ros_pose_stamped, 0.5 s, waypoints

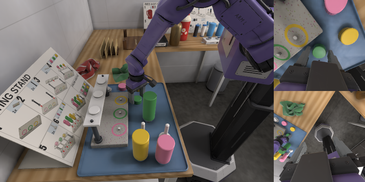R 395 -117 380, 0 0 -100, -41 -91 0, 94. L 488 247 31, 0 1 -100, -49 -87 0, 61. Camera 317 741 529, 25 -71 -66, -95 -32 -1
right_pose: {position: {x: 0.3946, y: -0.1171, z: 0.3799}, orientation: {x: -0.978, y: 0.207, z: -0.001, w: 0.001}}
right_gripper: {position: 0.0940}
left_pose: {position: {x: 0.4883, y: 0.2469, z: 0.0310}, orientation: {x: -0.968, y: 0.251, z: 0.001, w: 0.003}}
left_gripper: {position: 0.0613}

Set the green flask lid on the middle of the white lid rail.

right_pose: {position: {x: 0.3943, y: -0.1171, z: 0.3800}, orientation: {x: -0.978, y: 0.207, z: -0.001, w: 0.001}}
left_pose: {position: {x: 0.4882, y: 0.2475, z: 0.0255}, orientation: {x: -0.968, y: 0.251, z: 0.000, w: 0.003}}
left_gripper: {position: 0.0213}
